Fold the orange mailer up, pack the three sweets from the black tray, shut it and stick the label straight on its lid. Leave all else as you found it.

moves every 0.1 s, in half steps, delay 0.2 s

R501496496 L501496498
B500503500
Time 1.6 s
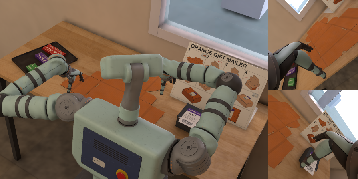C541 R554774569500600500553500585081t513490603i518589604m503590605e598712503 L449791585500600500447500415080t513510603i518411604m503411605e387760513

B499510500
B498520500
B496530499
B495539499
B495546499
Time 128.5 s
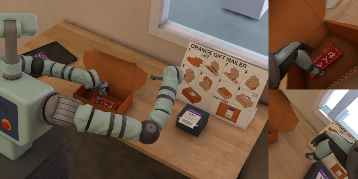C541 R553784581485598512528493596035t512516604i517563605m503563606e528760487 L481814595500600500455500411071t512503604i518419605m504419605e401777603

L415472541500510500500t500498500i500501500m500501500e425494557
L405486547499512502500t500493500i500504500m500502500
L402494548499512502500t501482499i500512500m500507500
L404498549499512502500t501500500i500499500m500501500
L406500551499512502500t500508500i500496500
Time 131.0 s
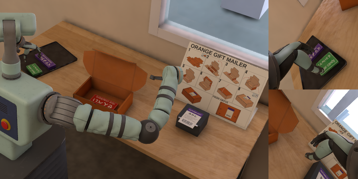C541 R552784581486598511528493596035t512516604i517563605m503563606e528760487 L383808656500600500420500440062t513498605i518423605m504423605e301753607

L498542501
L497582503
L498580501
L498560499
L499530498
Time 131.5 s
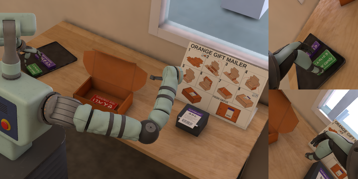C541 R552784581486598511528493596035t512516604i517563605m503563606e528760487 L383817657500600500420500440062t513498605i518423605m504423605e302759606

hold
hold
Lt500499500i500504500m500503500
Lt500493500i500509500m500508500
Lt500490500i500512500m500512500
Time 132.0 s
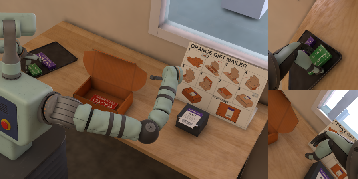C541 R552784581486598512528493596035t512516604i517563605m503563606e528760487 L383826657500600500420500440062t513498605i518423605m504423605e303764605

Lt500490500i500505500m500510500
Lt500501500i500501500m499500500
Lt501484499i500510499m500504499
Lt502467494i499521496m500509497
Lt503456487i499528493m500514496
hold
Lt504457486i499530492m500516496
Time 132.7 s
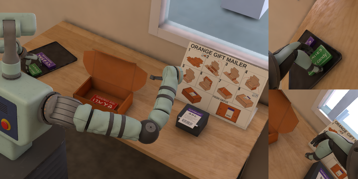C541 R552784581486598511528493596035t512516604i517563605m503563606e528760487 L383826657500600500420500440049t513493605i518431605m504431605e303764605

hold
Li500530492
Lt503459487i501529492
Lt502462489i500527494m501515497
Lt502465491i499525494m501513497
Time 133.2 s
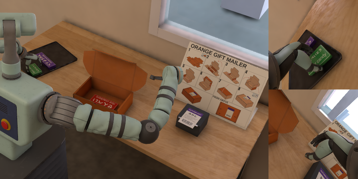C541 R552784581486598511528493596035t512516604i517563605m503563606e528760487 L383826657500600500420500440048t513492605i517431605m503431605e303764605

L499486498t502467492i499523495
L499468498t502468493i500522496m501512498
L498434499
L503406497
L517398486500496500500m500512497
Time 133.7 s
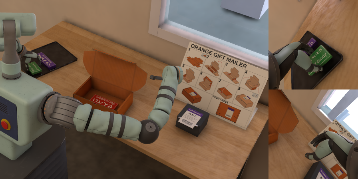C541 R552784581486598511528493596035t512516604i517563605m503563606e528760487 L383821657500600500420500440048t513493605i517431605m504431605e303762606

L533408474498492499500t502467492i500523495
L558440459498486499500t502465492i500524495m500513497
L577472444500480500500t502464491i499525494e547540533
L585488440500478500500e563556540
L587494438500476500500
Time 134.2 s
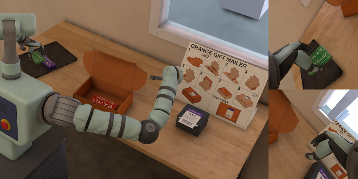C541 R552784581486598511528493596035t512516604i517563605m503563606e528760487 L393800650500600500426500433048t512493605i519432605m504431605e304751609

L588496436501476498500
L588494436501478498500
L588496436500478500500
L588496436500478500500
L587496438500480500500
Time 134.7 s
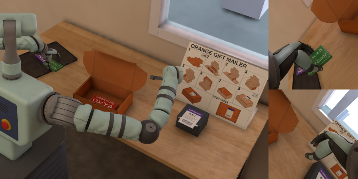C541 R552784581486598511528493596035t512516604i517563605m503563606e528760487 L417800633500600500442500419048t512493605i517432605m504431605e326765620

L589496441500482500500
L589496445
L591496448499496498500
L590496450
L592496450e605504471
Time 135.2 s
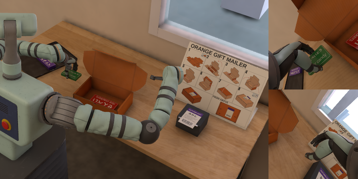C541 R553784581486598511528493596035t512516604i517563605m503563606e528760487 L442800617500600500454500411048t512493605i517432605m504431605e360770624

L592496450e601502461
L591498452e594498457
L591498452
L586506455
L564538467
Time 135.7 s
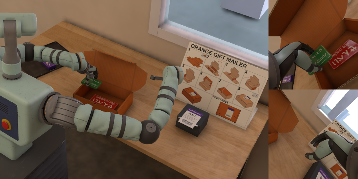C541 R553784581486598511528493596035t512516604i517563605m503563606e528760487 L469800603499600500455500411048t512493605i517432605m504431605e389769616

L537570480
L515584492
L500580500
L495558503
L496536501
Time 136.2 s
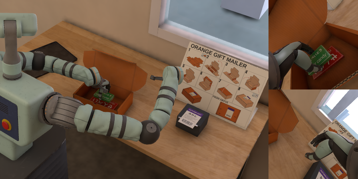C541 R553784581486598511528493596035t512516604i517563605m503563606e528760487 L482815596500600500455500411048t512493605i517432605m504431605e402773604

hold
L496502501500500500500
hold
hold
Lt502472495i500519497m500510498
Lt501490500i500506500m500504500
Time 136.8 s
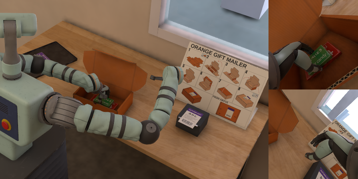C541 R553784581485598512528493596035t512516604i517563605m503563606e528760487 L482822596500600500455500411048t512493605i518432605m504431605e401777603

Lt500501500i500499500m500499500
Lt500501500
Lt500501500i500498500m500498500
Lt500501500i500498500m500498500
Lt500505499i500494500m500494500
Lt500508499i500490500m500490500
Lt500506500i500492500
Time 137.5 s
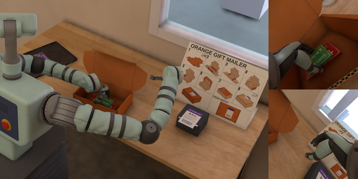C541 R553784581485598512528493596035t512516604i517563605m503563606e528760487 L482823596500600500455500411054t512496605i518429605m503429606e401777603

Li500496500m500496500
Lt500500501
Lt500499500
L497490497
L495452494e506480508
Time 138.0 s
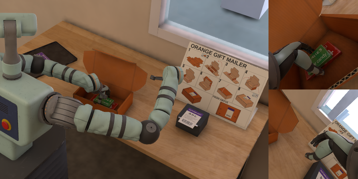C541 R553784581485598512528493596035t512516604i517563605m503563606e528760487 L482823597500600500455500411070t512503605i518419605m503419606e401777603

L492412493t500498500i500502500m500502500e508468515
L478402498t501493501i500503501e500468521
L460412507500504500500t500498500i500501500
L436442525500506500500t500494500i500503500
L413476541501508502500t500502500i500500499
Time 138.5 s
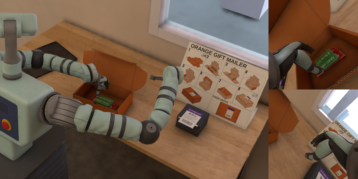C541 R553784581485598512528493596035t512516604i517563605m503563606e528760487 L479806596501600500454500411064t513498605i518421606m503421606e401772606

L402492548501510502500
L401496552499510502500
L406496556499508502500
L411500561499508502500
L415502569499510502500
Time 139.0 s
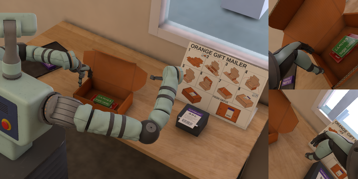C541 R552784581485598512528493596035t512516604i517563605m503563606e528760487 L456800608501600500447501415065t513500605i518422605m503421606e379772619

L420504574499510502500
L427506578499508502500
L430508580500508500500
L430508581502510501500
L430508581502510501500
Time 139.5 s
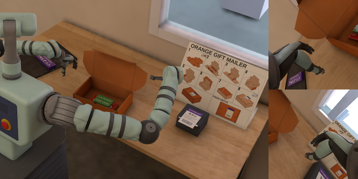C541 R553784581485598512528493596035t512516604i517563605m503563606e528760487 L434802628500600499440500420066t513500605i518422605m503421606e350771624

L430508581500508500500
L430508581500508500500
L432508580500510500500
L432508580500510500500
L432508580502508501500
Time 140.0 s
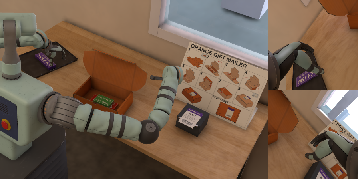C541 R552784581485598512528493596035t512516604i517563605m503563606e528760487 L416805651500600500433500426066t513500605i518422605m503421606e328766621

L432508580502508501500
L432508580500510500500
L436506575500510500500
L460502544
L486500512
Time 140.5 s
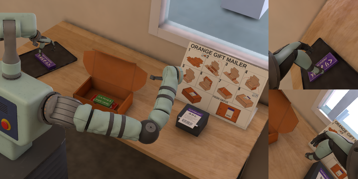C541 R552784581486598512528493596035t512516604i517563605m503563606e528760487 L398808674500600499426499433066t513500605i518422605m503421606e319761618

hold
hold
hold
hold
L498538499502500499500
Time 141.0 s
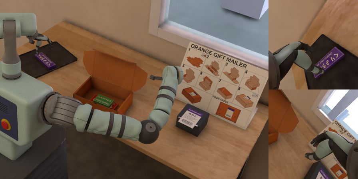C541 R552784581486598512528493596035t512516604i517563605m503563606e528760487 L394808678500600499425500434066t513500605i518422605m503421606e318761618

L498578499502502499500
L498578499
L498558499
L499530498
hold
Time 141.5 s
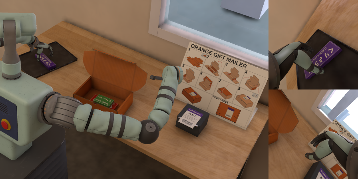C541 R552784581486598511528493596035t512516604i517563605m503563606e528760487 L394823678500600500425500434066t513500605i518422605m503421606e320768616

L499498498
Lt500499500i500504501m500502500
Lt500493500i500510501m500508500
Lt500490500i500512500m500512500
Lt500490500i500510500m500512500
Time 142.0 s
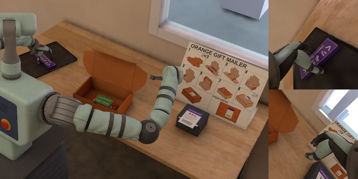C541 R552784581486598511528493596035t512516604i517563605m503563606e528760487 L394826678500600501425501434063t513499605i518424606m503423606e321770616

Lt500490500i500510500m500512500
Lt500491500i500505500m500506500
Lt500495499i500505499m500502499
Lt502478495i499515496m500507497
Lt503463488i499524492m500513495
Lt504459485i499527491m500514495
Lt504457484i499529490m501517495
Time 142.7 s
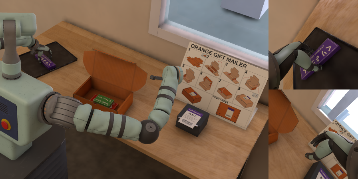C541 R552784581486598511528493596035t512516604i517563605m503563606e528760487 L394826678500600500425501434040t513489605i518437605m503436605e321770616

hold
Lt504458483m501516495
Lt503459485i504528491m501514496
Lt502462487i505525492m501513496
Lt500465489i505524493m501512497
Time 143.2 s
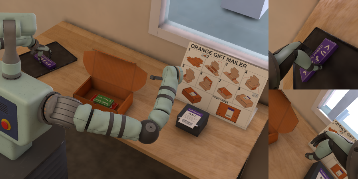C541 R552784581486598511528493596035t512516604i517563605m503563606e528760487 L394826678500600500425501434038t514488605i512438605m503438605e321770616

Lt500468491i503522494m501511497
Lt499470492i501520495m500511497
Lt500472493i500519495m500510497
Lt500474494i500517496
L499494498t501475494
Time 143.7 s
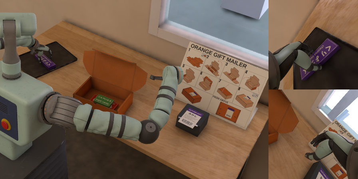C541 R552784581486598511528493596035t512516604i517563605m503563606e528760487 L394826678500600500425501434038t512489605i518437605m504437606e321770616

L499484498t502473494
L498468499t503469492i499519495m500511497
L500436500t504464489i499522493m500513496
L501408496t505463488i499523492
L509400484500498500500m500514496
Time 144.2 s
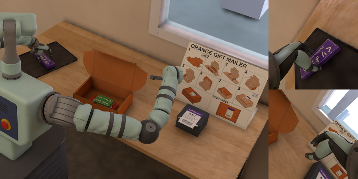C541 R552784581486598511528493596035t512516604i517563605m503563606e528760487 L394823678500600501425501434039t511489605i518438605m504437606e320768616

L519406470500496500500i498523493
L535436446500490500500
L549466425500486500500t505465489i499522493m499513496
L558484417498484499500t505466490
L558492417498484499500t504467491i500521494m500512496
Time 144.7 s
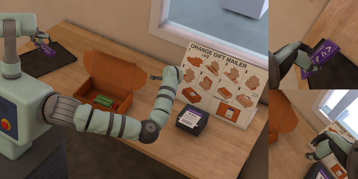C541 R552784581486598511528493596035t512516604i517563605m503563606e528760487 L399801671500600501427501431038t511489604i517438605m504437606e317757618

L559496415500484500500t503468491
L559496415500484500500t503469492i499520495m500511497
L557494415498484499500t503470492i499519495
L557496415498484499500
L559496415500484500500
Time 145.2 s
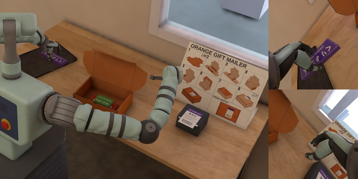C541 R552784581486598511528493596035t512516604i517563605m503563606e528760487 L415800649500600501439501421038t513489605i518438605m504437606e326760622

L560496418500484500500
L565496423498484499500
L572496427498488499500e608520503
L576496435500494500500
L582496443
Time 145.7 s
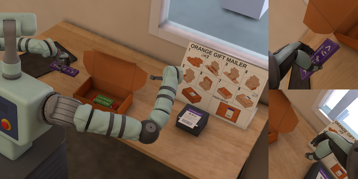C541 R553784581486598511528493596035t512516604i517563605m503563606e528760487 L431800626500600501452500412038t513489605i517437605m503437606e349766626

L584494448t502469491i500520494
L586494450
L587496453
L587496453t502468491i500521494
L586496455t502467490m500512496
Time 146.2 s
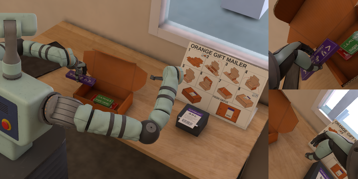C541 R553784581486598511528493596035t512516604i517563605m503563606e528760487 L455799610499600501455500411038t513489605i517437605m503437606e378767622

L584502456
L570528462
L550554473
L525568487
L504568499
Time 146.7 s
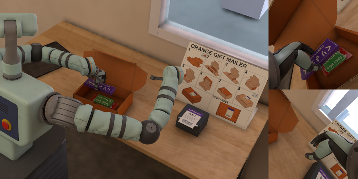C541 R553784581486598511528493596035t512516604i517563605m503563606e528760487 L478803598499600501455500411038t513489604i517438605m503437605e401766609

L495552503
L493530502
L496512501
hold
hold
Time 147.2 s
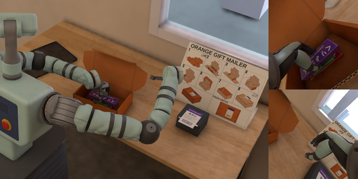C541 R553784581486598511528493596035t512516604i517563605m503563606e528760487 L482818596499600501454500411038t513489604i517438605m503437605e402773605

hold
L498500499t501474494i500516496m500509497
Lt500491499i500506499m500503499
Lt500501500i500499500m500499500
Lt500501500i500499500m500499500
Lt500501500i500498500m500498500
L496498499t500501500i500498500m500498500
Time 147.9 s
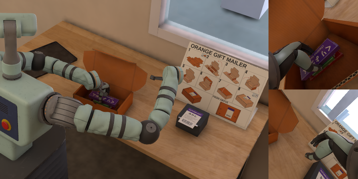C541 R553784581485598512528493596035t512516604i517563605m503563606e528760487 L482819597500600501455500411041t513491604i517437605m503437605e402773605

Lt500504500i500494500m500495500
Lt500507500i500490500m500488500
Lt500506500i500491500m500488500
Lt500503500m500494500
Lt501500500
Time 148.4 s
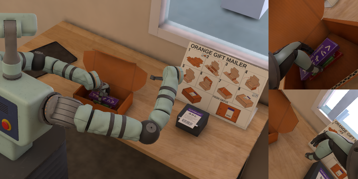C541 R553784581485598512528493596035t512516604i517563605m503563606e528760487 L482819597500600501454500411056t513497604i517428606m503427606e402774605

Lt500499500
L496490499
L495454494
L490416491501500498500t500497500i500502500m500503500
L471410498498500493500t500491500i500507500m500508500
L449422510495502488500t500488500i500511500m500512500e458480544
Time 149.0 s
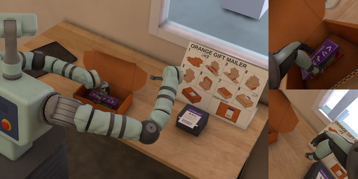C541 R553784581485598511528493596035t512516604i517563605m503563606e528760487 L482815596500600501455500411060t513497604i517425606m503424605e402772605

L427442526495506482500t500496500i500502500m500501500
L412460536493506475500t501483498i500510499m500506499
L405470540491506472500t500498500i500504500m500504500
L404472542491506472500t500496499i500504499m500504499
L407472545491508472500t499504500i500499500m500502500
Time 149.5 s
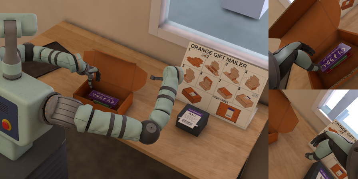C541 R553784581485598512528493596035t512516604i517563605m503563606e528760487 L468797600515599496452504412040t513486604i517433605m503432605e385770617

L414474552492508471500t500499500i500502500m500503500
L427478564490504472500t500497500m500501500
L444484575486500471500t501485497i500510498m500504499
L464488585484496470500t500498500i500502500m500501500
L478490594481494472500t501490498i500507499m500505499
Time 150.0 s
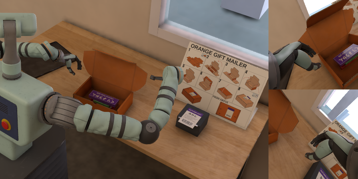C541 R553784581485598512528493596035t512516604i517563605m503563606e528760487 L445790614540590486449510415031t513482604i517439605m503438605e347773623

L487492600481492472500t499507502i500496501m500500501
L491494602481492472500
L491496600481492472500
L491496600483492472500m500499500
L493496600483492472500
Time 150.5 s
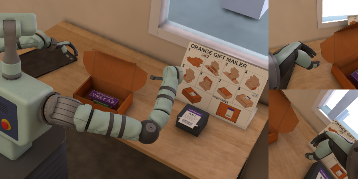C541 R553784581485598512528493596035t512516604i517563605m503563606e528760487 L441787640563573474455507411024t513478604i517441605m503440605e330772619

L493496600481492472500
L493496600481492472500
L495496593483492472500
L498498556491494483500
hold
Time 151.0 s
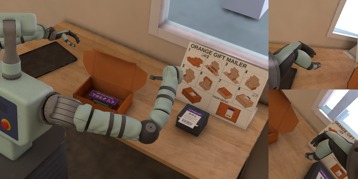C541 R552784581486598511528493596035t512516604i517563605m503563606e528760487 L440785668581549468462502407029t512482605i517440605m503440605e333772620

L499498498
hold
hold
B496493503
B490480508
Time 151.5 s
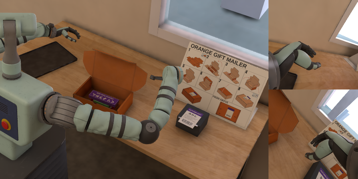C541 R552784581486598512528493596035t512516604i517563605m503563606e528760487 L440785675585541468465501406029t512482605i517440605m503439605e337774620

B484467513
B479458517
B476451520
B475449521
B477452520
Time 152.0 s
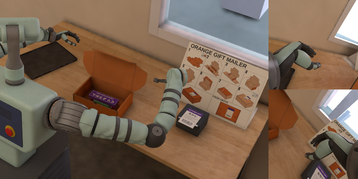C541 R557784575485598511524493597035t512516604i517563605m503563606e536760479 L441785665587541471468500405029t512482605i517440605m503439605e340774606

B480460516
B485471512
B492484507
hold
hold
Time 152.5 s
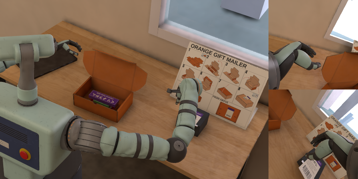C541 R567784562484598510518493598035t512516604i517563605m503563606e552760467 L445785644588541477475501403029t512482605i517440605m503439605e348774580

hold
hold
hold
hold
hold
